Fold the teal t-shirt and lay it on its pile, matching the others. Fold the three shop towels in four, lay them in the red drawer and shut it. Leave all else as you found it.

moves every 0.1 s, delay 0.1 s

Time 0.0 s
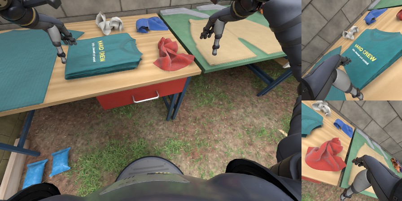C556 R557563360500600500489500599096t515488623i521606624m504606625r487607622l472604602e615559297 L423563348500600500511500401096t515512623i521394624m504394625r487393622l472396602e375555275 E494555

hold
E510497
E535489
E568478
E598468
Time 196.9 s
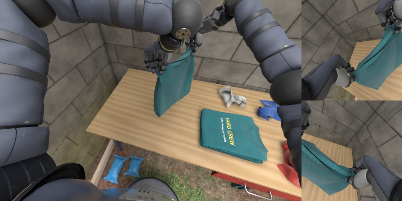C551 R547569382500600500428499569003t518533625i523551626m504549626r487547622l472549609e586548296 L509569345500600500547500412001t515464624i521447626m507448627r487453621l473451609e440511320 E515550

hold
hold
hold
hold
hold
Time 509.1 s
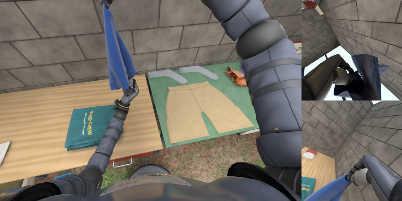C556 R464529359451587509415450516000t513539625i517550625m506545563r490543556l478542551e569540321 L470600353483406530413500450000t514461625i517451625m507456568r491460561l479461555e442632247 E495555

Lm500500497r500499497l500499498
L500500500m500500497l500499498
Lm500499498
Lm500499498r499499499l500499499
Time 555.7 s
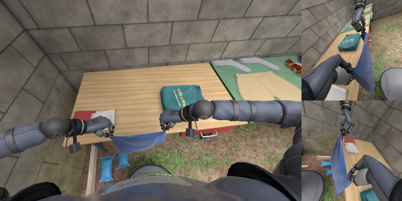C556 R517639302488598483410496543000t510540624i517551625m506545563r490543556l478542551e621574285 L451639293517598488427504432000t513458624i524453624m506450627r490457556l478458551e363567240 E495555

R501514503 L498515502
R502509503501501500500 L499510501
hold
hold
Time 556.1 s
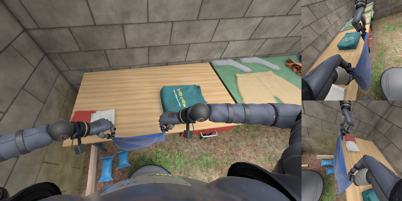C556 R517645302488598483410496543000t510540624i517551625m506545563r490543556l478542551e620577285 L451645294517598488428504431000t513458624i524453624m506450627r490457556l478458551e364569242 E495555

R501500501
hold
hold
hold
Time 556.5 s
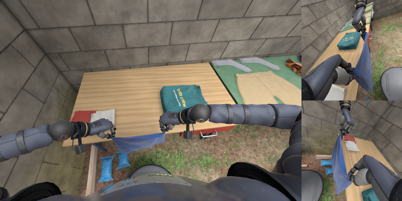C556 R517645303488598484410496543000t510540624i517551625m506545563r490543556l478542551e620577285 L451645294517598488428504431000t513458624i524453624m506450627r490457556l478458551e364569242 E495555

hold
hold
hold
hold
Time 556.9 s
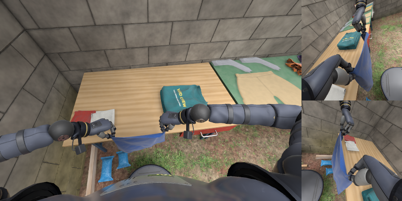C556 R517645303488598484410496543000t510540624i517551625m506545563r490543556l478542551e620577285 L451645294517598488428504431000t513458624i524453624m506450627r490457556l478458551e364569242 E495555

hold
hold
hold
hold
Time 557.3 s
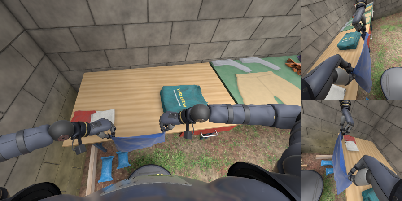C556 R517645302488598484410496543000t510540624i517551625m506545563r490543556l478542551e620577285 L451645294517598488428504431000t513458624i524453624m506450627r490457556l478458551e364569242 E495555

hold
hold
hold
hold
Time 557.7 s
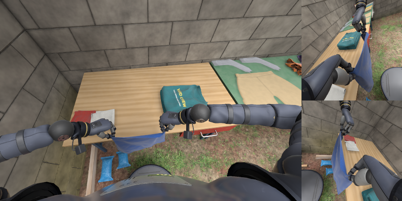C556 R517645302488598484410496543000t510540624i517551625m506545563r490543556l478542551e620577285 L451645294517598488428504431000t513458624i524453624m506450627r490457556l478458551e364569242 E495555

hold
hold
hold
hold
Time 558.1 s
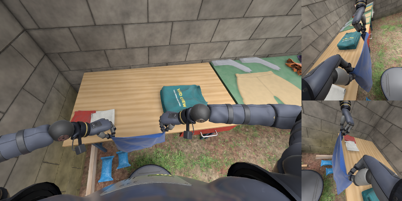C556 R517645302488598484410496543000t510540624i517551625m506545563r490543556l478542551e620577285 L451645294517598488428504431000t513458624i524453624m506450627r490457556l478458551e364569242 E495555

hold
R500500506501501500500 L498501504501498501500
R500500511503503500500 L497501509503495501500
R499500516504506500500 L496502515504492502500
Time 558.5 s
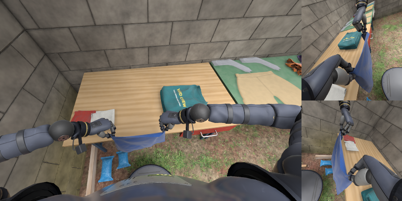C556 R516645304487598485411495544000t511540624i517551625m506545563r490543556l478542551e620577285 L451645296517598490429505429000t513458624i524453624m506450627r490457556l478458551e364570242 E495555

R499501519505508500500 L496503518505489503500
R499502521506508500500 L497503520506488503500
R499503521507508500500 L497503520506488502500
R498503522507508501500 L496503521506488502500
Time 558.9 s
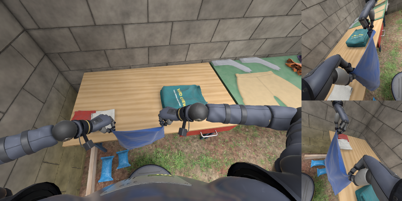C556 R515646312486599494416491553000t511540624i517550625m506545563r490543556l478542551e619580284 L450646304515599500441509420000t514458624i524453624m506451626r490457556l478458551e365573242 E495555

R498503522506508501500 L497504521506488502500
R498503522506509500500 L497504521506487502500
R497504521506509500500 L497504521506487502500
R497504521506508501500 L497504521506488502500
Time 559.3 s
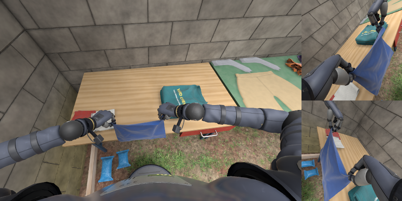C556 R514647322485599505423485562000t511540624i517550625m506545563r490543556l478542551e617585284 L448647313511599511457515411000t514458624i524453624m506451626r490457556l478458551e367580243 E495555

R498504521506508501500 L498504521505489502500
R498505521505506500500e492509502 L498505521504492502500
R497505521504504500500e491506505 L498506521504495501500
R497506522502503501500e491505506 L497507521503497500500
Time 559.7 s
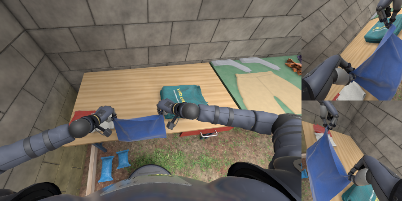C556 R513650331485598514430480568000t511540625i517550625m506545563r490543556l478542551e613591284 L447650323507598519469521407000t514458624i524453625m506452626r490457556l478458551e371588245 E495555

R497508522501503501500e491505507 L497507521502498500500
R497509522501503501500 L497508522502499500500
R497509521501502501500 L497509522502499499500
R498509521501502500500 L497509522502499499500
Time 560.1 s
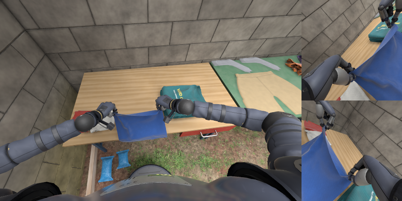C556 R512653341484598516433478571000t511540624i517550625m506545563r490543556l478542551e609593287 L446653332507597522472523407000t514458624i524453625m506452626r490457556l478458551e374592248 E495555

R497509522501502500500 L497509521502499500500
R497509522501503501500 L498509521502499500500
R497508522501503501500 L497509522502499499500e508506511
R498508522501502500500 L497508522502499499500e507504512
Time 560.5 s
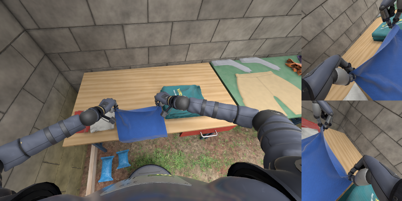C556 R510657351484597517436477573000t511540624i517550625m506545563r490543556l478542551e604595290 L444657342507597525473526407000t515458624i524453625m506452626r490457556l478458551e378596253 E495555

R498508522501502500500 L497507522502499500500
R497508521501502501500 L497508522502499500500
R497507522501502501500 L498508521502499499500
R497507522501503501500 L497507521503499499500
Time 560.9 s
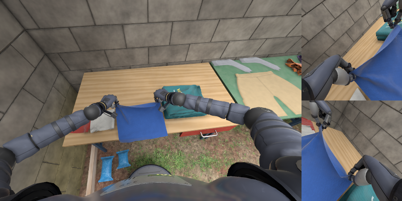C556 R509661361484597519438475575000t511540625i517550625m506545563r490543556l478542551e599596293 L443661352507596528475529408000t515458624i524453624m506452625r490457556l478458551e382598258 E495555

R497507522 L497507522
R498507522501502500500 L497507522502499500500
R497507523501503500500e485500509 L497506522502498500500
R497507522501503501500e484500509 L497506522502499500500
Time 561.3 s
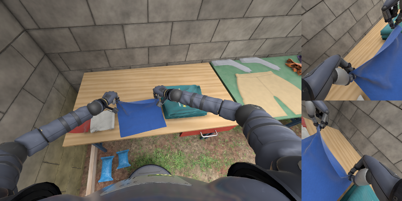C556 R508664371484597520441474577000t511540625i517550625m506545563r490543556l478542551e593597297 L442664362508595531476532408000t515458624i524453624m506452625r490457556l478458551e386600263 E495555

R497506522501502501500 L498506523502499499500
R498505522501502500500 L497506522502499499500
R497505522501503500500 L497505522502499500500
R497505520i507468481 L497505520502499500500
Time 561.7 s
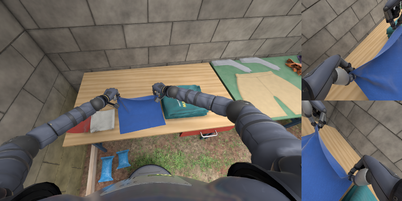C556 R507667381484596522444473578000t511540625i517550625m506545563r490543556l478542551e585597302 L440667372508594533478534409000t515458624i524453624m506452625r490457556l478458551e392602269 E495555

R498503518501502501500 L498504517502499500500
R499502513 L498502513502499500500
R499502508501501500500 L499501508
R500500505 L500500504
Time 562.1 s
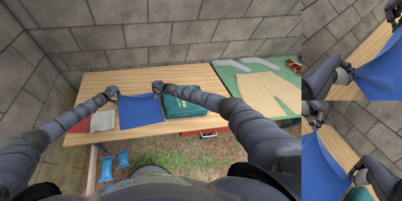C556 R506669387484596523446472579000t511540625i517550625m506545563r490543556l478542551e578596305 L440669379508593536479537409000t515458624i524453624m506452625r490457556l478458551e397603273 E495555

hold
hold
hold
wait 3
R500499496 L500499495
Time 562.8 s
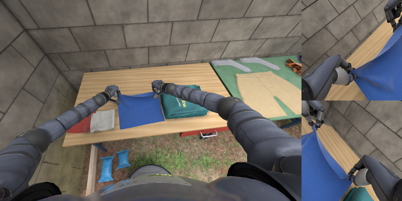C556 R506669388484596524446471579000t511540625i517550625m506545563r490543556l478542551e577597305 L440669380508593536479537409000t515458624i524453624m506452625r490457556l478458551e397603274 E495555

R501498492 L501497491
R502497488501499500500 L503495486
R503496486501498499500 L504495482
R503497485501498499500 L503497481501500500500e491504485
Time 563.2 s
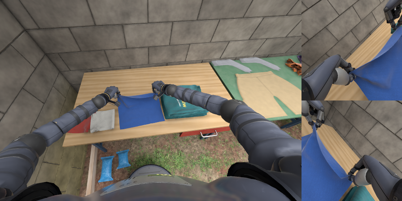C556 R506668385484596524445471579000t511540625i517550625m506545563r490543556l478542551e580598303 L440667375508593536479537409000t515458624i524453624m506452625r490457556l478458551e395604271 E495555

R502499485501498500500 L504499482e493504485
R503502485500498500500 L503501482e494505485
R503502486500498499500 L503502482e496505485
R503504486500498499500 L503505482e497506485
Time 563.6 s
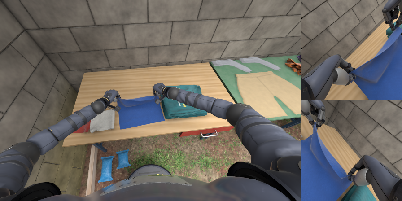C556 R508667378484596525443471577000t511540624i517550625m506545563r490543556l478542551e586599300 L442667367508593537479538410000t515458624i524453624m506452625r490457556l478458551e392606264 E495555

R502505486501498499500 L504506482e499506486
R503508485501498499500 L504508482e500507485
R503509485500498499500 L503509483e500508485
R502509486500498500500 L503510483e501508485
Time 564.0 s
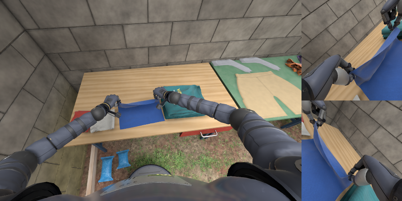C556 R509670372485596525440471574000t511540624i517550625m506545563r490543556l478542551e589602296 L443670359508593537479537410000t515458624i524453624m506452625r490457556l478458551e391609258 E495555

R502508487501498500500 L503510483e501507485
R503508486501498499500 L503509483e502507485
R503508486500498499500 L504509482e502507485
R503508486500498499500 L504508483e502506485
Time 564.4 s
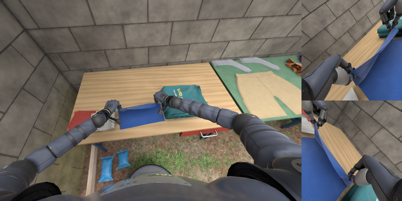C556 R510674366485596526437471572000t511540624i517550625m506545563r490543556l478542551e591604292 L445674352508593537479537410000t515458624i524453624m506452625r490457556l478458551e392612251 E495555

R502508486501498499500 L503508483e502506485
R503508486501498500500 L503508483e502506485
R503508487501498500500 L503509483e503506485
R502508487501498499500 L503509483e504506485
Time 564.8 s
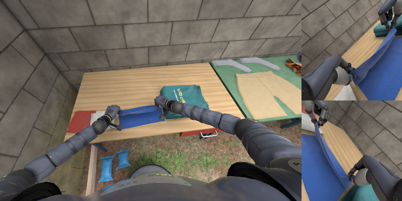C556 R511677360485595526435471570000t511540624i517550625m506545563r490543556l478542551e594607287 L446678344508593537479537410000t515458624i524453624m506452625r490457556l478458551e393614244 E495555

R502508486500498499500 L503510483e504505485
R503508487500498499500 L503510484
R503508487501498499500 L503509484
R502507488501498500500 L503509485
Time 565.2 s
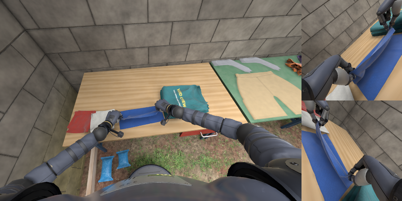C556 R512681354486595527432471568000t511540624i517550625m506545563r490543556l478542551e595609283 L447682337508593537479537410000t515458624i524453624m506452625r490457556l478458551e394617238 E495555

R502507489500498500500 L502508487
R502505493 L502506490
R501504495 L501504494
hold
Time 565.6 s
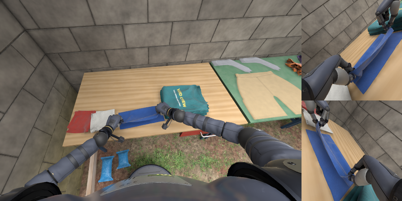C556 R513684350485595527431471566000t511540624i517550625m506545563r490543556l478542551e596611280 L448685332508593537479538410000t515458624i524453624m506452625r490457556l478458551e396619232 E495555

hold
R500500500
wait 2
R500498501 L499498502
R499495504 L499494505
R499492509500501500500 L498490510
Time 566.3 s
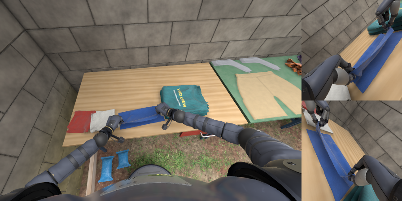C556 R513684350485595527431471566000t511540624i517550625m506545563r490543556l478542551e596611280 L448685332508593537479537410000t515458624i524453624m506452625r490457556l478458551e396619232 E495555

R498489512500502500500 L497486515
R497488513499502501500 L496484518
R497488514499503501500 L496485518
R497489515499503501500 L496486518
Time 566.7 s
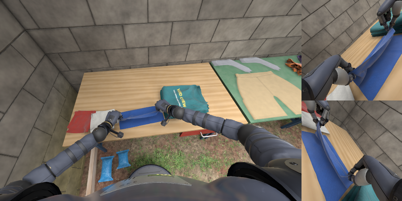C556 R512679354485595527433471568000t511540624i517550625m506545563r490543556l478542551e596608283 L447680338508593537479537410000t515458624i524453624m506452625r490457556l478458551e393616238 E495555

R497489515499502501500 L497486518
R498490515499502501500 L497487520
R497491516500503501500 L496489520
R497492517500503501500e493493513 L496490520
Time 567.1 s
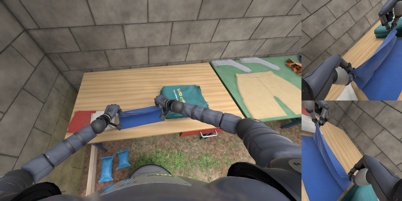C556 R511675361485595526436471571000t511540624i517550625m506545563r490543556l478542551e594606288 L446674346508593537479537410000t515458624i524453624m506452625r490457556l478458551e391613245 E495555

R497492517499502501500e493491515 L497490520
R497492518499502501500e492493513 L496490521
R497493518499503500500e491495512 L496490521
R496493519500503501500e490494512 L496491521
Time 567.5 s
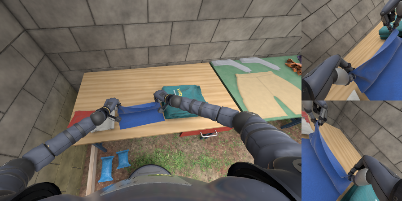C556 R510672369485596525439471573000t511540624i517550625m506545563r490543556l478542551e591603294 L444669355508593537479537410000t515458624i524453624m506452625r490457556l478458551e391610253 E495555

R496494519500502501500e489494512 L497492521
R497495518499502501500 L497493521
R497495516499502501500 L497495519
R498497513500502500500 L497496515
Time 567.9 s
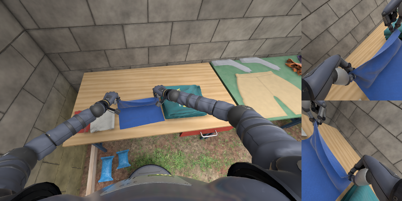C556 R508669377484596525442471576000t511540624i517550625m506545563r490543556l478542551e586600299 L442666365508593536479537410000t515458624i524453624m506452625r490457556l478458551e391607261 E495555

R498498509 L498497510
R499498505500501500500 L499497506
hold
hold
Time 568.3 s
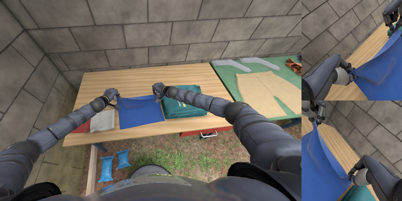C556 R507668381485596525443471577000t511540624i517550625m506545563r490543556l478542551e584599301 L441665370508593536479537410000t515458624i524453624m506452625r490457556l478458551e392605265 E495555

R500500500
L500500499
R500502498 L500501497
R501504495500499500500 L501503494
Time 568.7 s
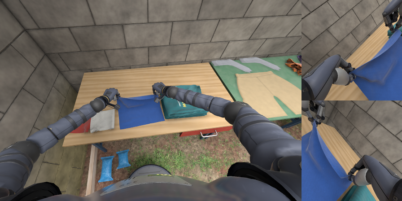C556 R507668381485596525444471577000t511540624i517550625m506545563r490543556l478542551e583599301 L441665370508593537479537410000t515458624i524453624m506452625r490457556l478458551e392605265 E495555

R502506492 L502505489e498503492
R502508490501499500500 L503506485e498504489
R503509489501498499500 L503507484e499506487
R503509489 L502508484e500507487
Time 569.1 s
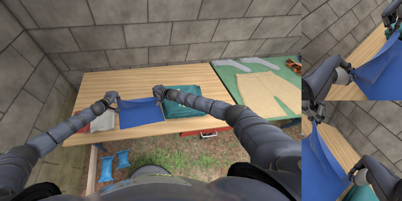C556 R508671378485596525442471576000t511540624i517550625m506545563r490543556l478542551e584601299 L442667365508593537479537410000t515458624i524453624m506452625r490457556l478458551e391607262 E495555

R502510489500498500500 L503509485e500507487
R502510489500498500500 L503509486
R502510488500498499500 L503509486
R502510488 L503510486
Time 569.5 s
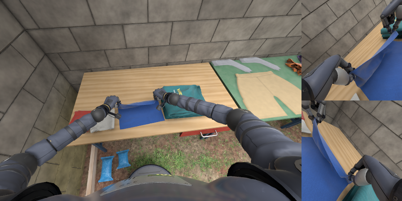C556 R509675373485596525440471574000t511540624i517550625m506545563r490543556l478542551e586603296 L444671358508593537479537410000t515458624i524453624m506452625r490457556l478458551e391609256 E495555

R502511489501499499500 L503511486
R502511489501498499500 L502511487
R502511489 L502512488
R503511490501498500500 L502513487
